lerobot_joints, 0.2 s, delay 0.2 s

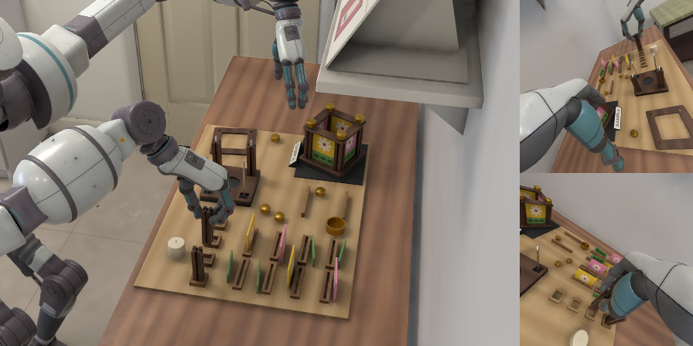R joints 141 33 -86 112 73 -79 65, 718 39 140, 0 2 -100, 96 30 1, 13, tips 21 41 153, 34 74 155, 9 74 154. L joints 24 103 25 98 125 -68 -33, 652 513 167, 0 -2 -100, -72 70 -1, 119, tips 21 14 152, 30 -130 154, 6 -130 154. Torso joints 285. Base. Camera 1351 -858 1114, -39 68 -62, 87 49 0
{"right_j1.pos": 140.7, "right_j2.pos": 33.1, "right_j3.pos": -85.9, "right_j4.pos": 111.8, "right_j5.pos": 73.0, "right_j6.pos": -78.8, "right_j7.pos": 64.5, "right_grip.pos": 11, "right_thumb_x.pos": 21.5, "right_thumb_y.pos": 40.7, "right_thumb_z.pos": 153.0, "right_index_x.pos": 33.8, "right_index_y.pos": 74.2, "right_index_z.pos": 154.6, "right_middle_x.pos": 8.5, "right_middle_y.pos": 74.4, "right_middle_z.pos": 154.3, "left_j1.pos": 23.9, "left_j2.pos": 102.5, "left_j3.pos": 24.6, "left_j4.pos": 97.6, "left_j5.pos": 124.5, "left_j6.pos": -68.5, "left_j7.pos": -33.2, "left_grip.pos": 100, "left_thumb_x.pos": 21.4, "left_thumb_y.pos": 13.5, "left_thumb_z.pos": 151.9, "left_index_x.pos": 29.9, "left_index_y.pos": -129.6, "left_index_z.pos": 153.6, "left_middle_x.pos": 5.8, "left_middle_y.pos": -130.1, "left_middle_z.pos": 154.5, "t1.pos": 284.5, "forward.pos": 0.0, "left.pos": 0.0, "turn_left.pos": 0.0}

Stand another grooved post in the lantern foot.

{"right_j1.pos": 144.3, "right_j2.pos": 22.4, "right_j3.pos": -84.6, "right_j4.pos": 105.5, "right_j5.pos": 75.5, "right_j6.pos": -82.2, "right_j7.pos": 68.4, "right_grip.pos": 0, "right_thumb_x.pos": 23.5, "right_thumb_y.pos": 60.5, "right_thumb_z.pos": 146.2, "right_index_x.pos": 31.9, "right_index_y.pos": 63.6, "right_index_z.pos": 150.9, "right_middle_x.pos": 8.1, "right_middle_y.pos": 65.1, "right_middle_z.pos": 150.5, "left_j1.pos": 24.1, "left_j2.pos": 102.5, "left_j3.pos": 24.6, "left_j4.pos": 97.7, "left_j5.pos": 124.5, "left_j6.pos": -68.6, "left_j7.pos": -33.1, "left_grip.pos": 100, "left_thumb_x.pos": 21.4, "left_thumb_y.pos": 13.5, "left_thumb_z.pos": 151.9, "left_index_x.pos": 29.9, "left_index_y.pos": -129.6, "left_index_z.pos": 153.6, "left_middle_x.pos": 5.7, "left_middle_y.pos": -130.1, "left_middle_z.pos": 154.5, "t1.pos": 283.8, "forward.pos": -0.1, "left.pos": 0.1, "turn_left.pos": 0.0}
